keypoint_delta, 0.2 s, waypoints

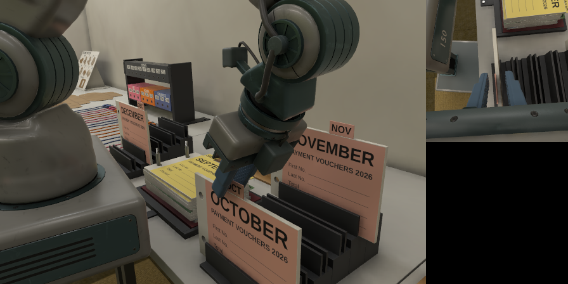R 15 197 418, -32 84 44, 81 0 58, 24. Base. Camera 364, -1 31 95, 100 5 0

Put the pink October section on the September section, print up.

R500516500500500500500501500 B500500500
